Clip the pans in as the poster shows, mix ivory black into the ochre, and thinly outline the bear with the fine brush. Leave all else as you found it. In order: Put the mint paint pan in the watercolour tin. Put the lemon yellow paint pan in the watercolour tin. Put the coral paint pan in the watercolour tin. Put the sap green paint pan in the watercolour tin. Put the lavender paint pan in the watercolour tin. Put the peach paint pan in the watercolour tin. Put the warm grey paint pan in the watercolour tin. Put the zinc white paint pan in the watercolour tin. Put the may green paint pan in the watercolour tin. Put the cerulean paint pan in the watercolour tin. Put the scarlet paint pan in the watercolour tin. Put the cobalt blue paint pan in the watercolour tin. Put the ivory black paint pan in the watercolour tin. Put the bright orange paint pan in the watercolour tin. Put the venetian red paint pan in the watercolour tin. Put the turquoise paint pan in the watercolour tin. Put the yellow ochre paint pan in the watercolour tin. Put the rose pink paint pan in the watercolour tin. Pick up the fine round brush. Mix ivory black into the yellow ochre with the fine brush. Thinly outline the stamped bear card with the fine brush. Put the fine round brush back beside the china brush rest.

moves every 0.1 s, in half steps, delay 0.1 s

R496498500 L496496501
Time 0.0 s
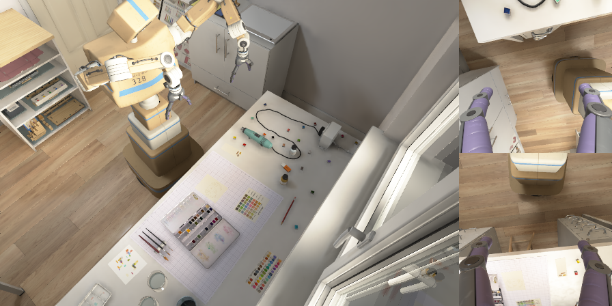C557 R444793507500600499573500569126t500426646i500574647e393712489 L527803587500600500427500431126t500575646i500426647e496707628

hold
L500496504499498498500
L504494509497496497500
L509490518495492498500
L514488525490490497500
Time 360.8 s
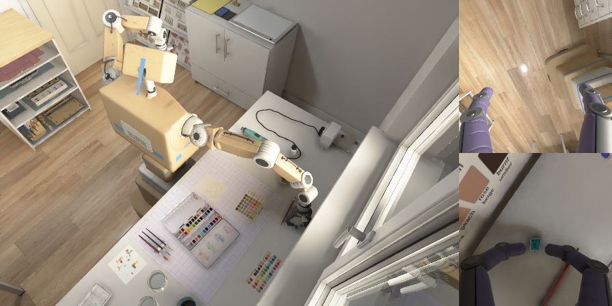C557 R592846372498597474400500507025t500479630i500521631e545751413 L415803597500600500555500417126t500575646i500426647e362726591

R497524497
R497520499
R496512500
R498504501
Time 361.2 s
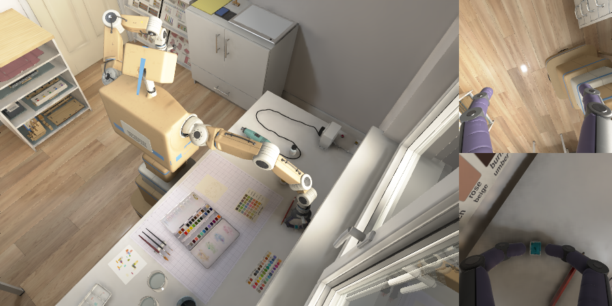C557 R592851372498597474400499507025t500479630i500521631e545755413 L415803597500600500555500417126t500575646i500426647e362726591

hold
hold
R496496500t500505500i500495500
hold
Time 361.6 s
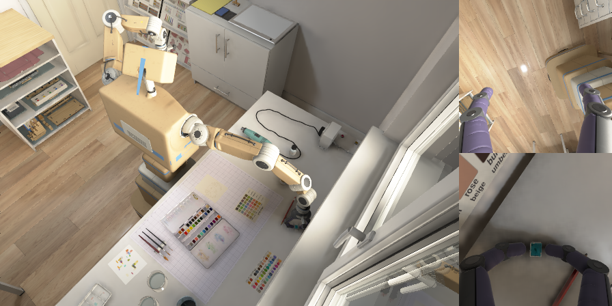C557 R592851372498597474400500507025t500479630i500520631e545756414 L415803597500600500555500417126t500575646i500426647e362726591

Rt500505500i500495500
Rt500503500i500495500
Ri500495500
Rt500499500i500498500
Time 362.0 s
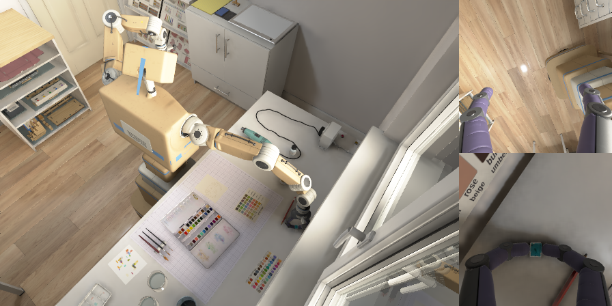C557 R592852372498597474400500507013t500485630i500515631e545756413 L415803597500600500555500417126t500575646i500426647e362726591

Ri500499499
Rt500499499
Rt500502499i500498499
hold
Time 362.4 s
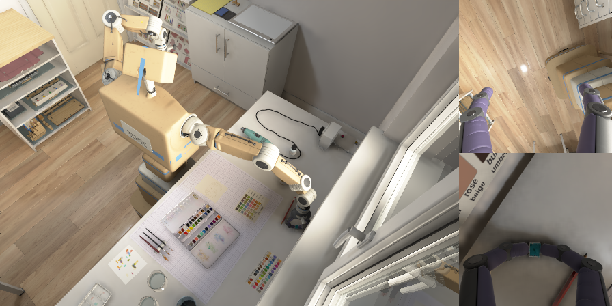C557 R592852372498597474400500507014t500483630i500514630e545756413 L415803597500600500555500417126t500575646i500426647e362726591

hold
hold
hold
R498494501
hold
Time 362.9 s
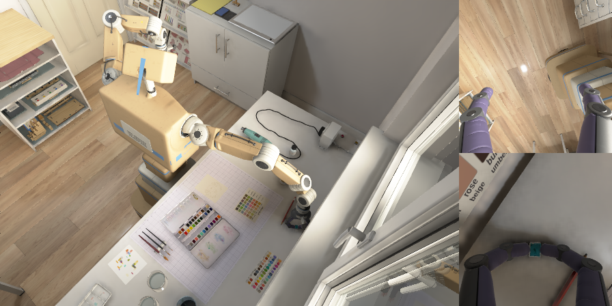C557 R592852372498597474400500507013t500484629i500514630e545756413 L415803597500600500555500417126t500575646i500426647e362726591

hold
hold
R496484501
R496470501
R496456501
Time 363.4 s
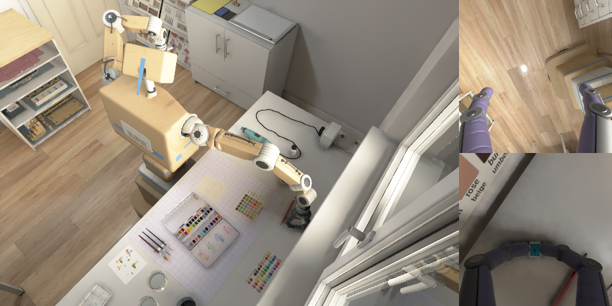C557 R592851372498597474400500507013t500484629i500514630e545755414 L415803597500600500555500417126t500575646i500426647e362726591

R496448500
R495452498
R495464498
hold
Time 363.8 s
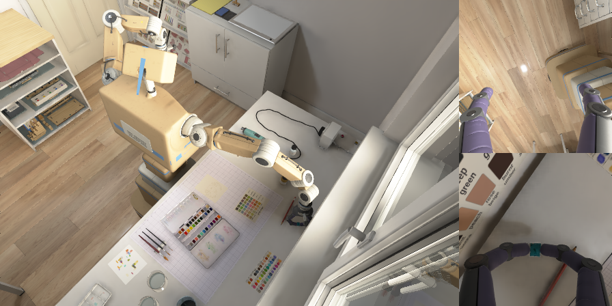C557 R592842372498597474400500507013t500484629i500514630e544748413 L415803597500600500555500417126t500575646i500426647e362726591

R496492500
hold
hold
hold
B499506493
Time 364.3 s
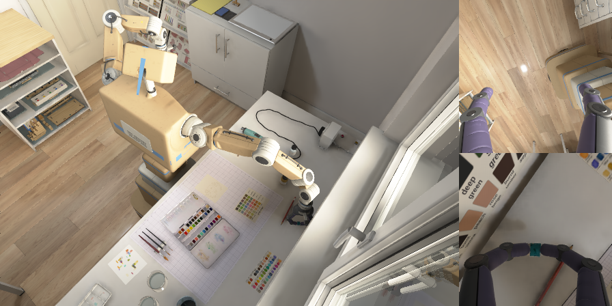C557 R592840372498597474400500507013t500484629i500514630e544746413 L415803597500600500555500417126t500575646i500426647e362726591

B499516480
B499529465
B499540452
B498550439
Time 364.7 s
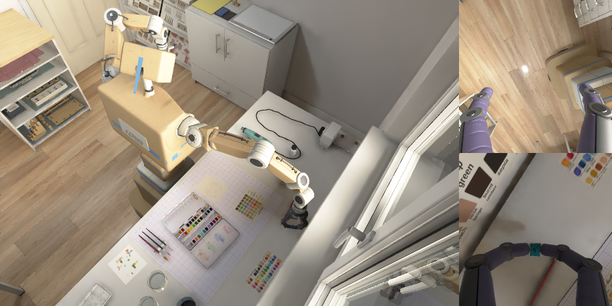C557 R582840367496597474401499512013t500484629i500514630e535746410 L416803600500600500551500414126t500575646i500426647e362726597

B499557431
B499563424
B499563423
B499563423
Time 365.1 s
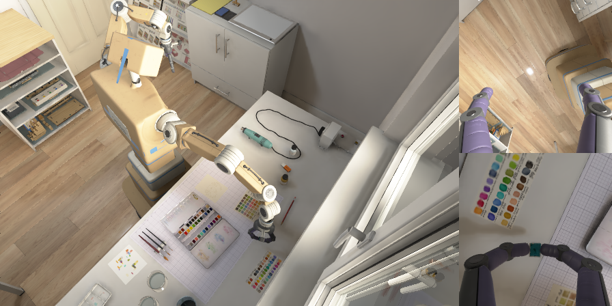C557 R540840352492597475405500530013t500484629i500514630e503746403 L421803612500600500534500406126t500575646i500426647e368726619

R497498499 B500561427
B499555434
B499546444
B499536456
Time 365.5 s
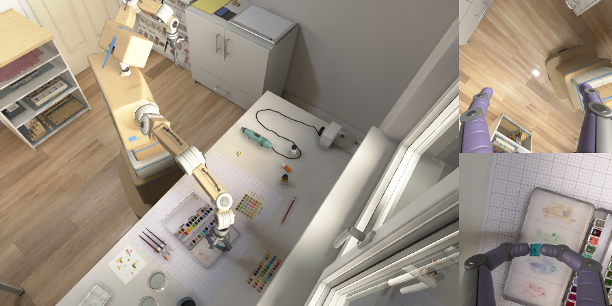C557 R492840345487597477413500549013t500484629i500514630e466747403 L429803624500600500514500401126t500575646i500426647e379726641

B499523472
B499511486
hold
hold
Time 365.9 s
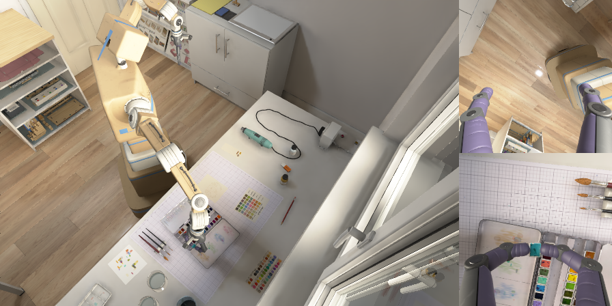C557 R470840345485597479418500557013t500484629i500514630e450747404 L433804629500600500504500400126t500575646i500426647e386726650

hold
hold
hold
hold
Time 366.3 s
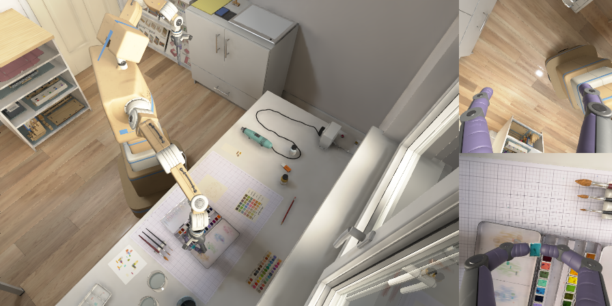C557 R470840344485597479418500557013t500484629i500514630e450747404 L433803628500600500504500400126t500575646i500426647e385726651

hold
R500496511501512497500
R501496523502524495500
R504496531502532495500
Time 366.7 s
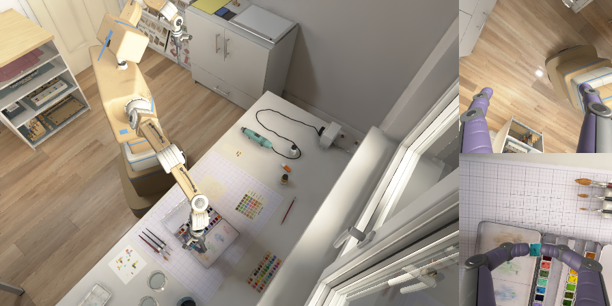C557 R470840345485597480419500559013t500484629i500514630e450746404 L433803628500600500504500400126t500575646i500426647e385726651

R503496533502538495500
R503496533502538495500
R503496535502538495500
R505496535503538497500
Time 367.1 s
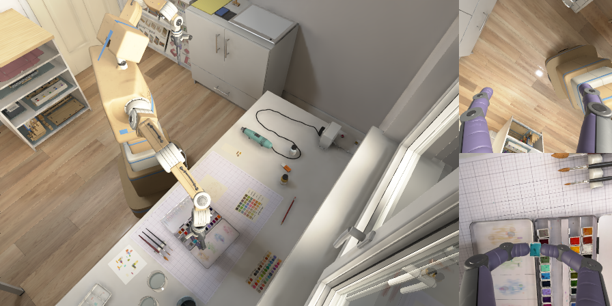C557 R472840351484598485437502577013t500484629i500514630e450745405 L433803628500600500504500400126t500575646i500426647e385726650

R504496533503540497500
R503498533503540497500
R503498535503540497500
R503498535504540499500
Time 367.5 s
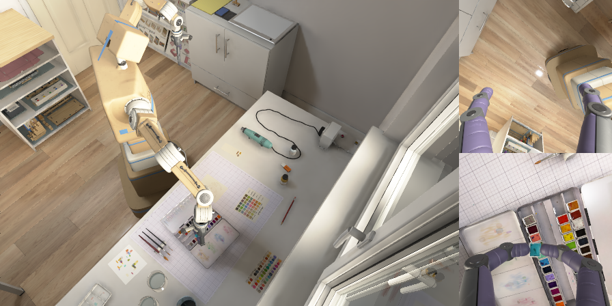C557 R474840359483598492464502593013t500484629i500514630e450745404 L433803628500600500504500400126t500575646i500426647e385726650

R503498535504540499500
R503498535504540499500
R503496535504538499500
R503496535503538501500
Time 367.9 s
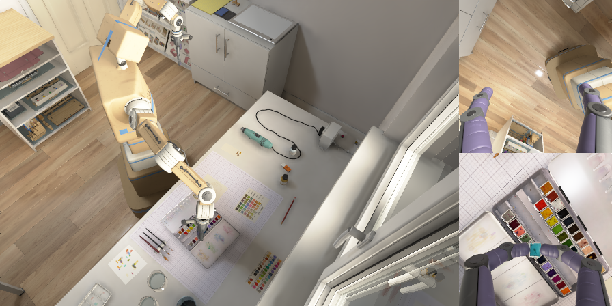C557 R475841365483599498488500599013t500484629i500514630e450745404 L433803628500600500504500400126t500575646i500426647e385726650

R503496535503538501500
R503496535503540503500
R503496533503540503500
R503498533501540504500
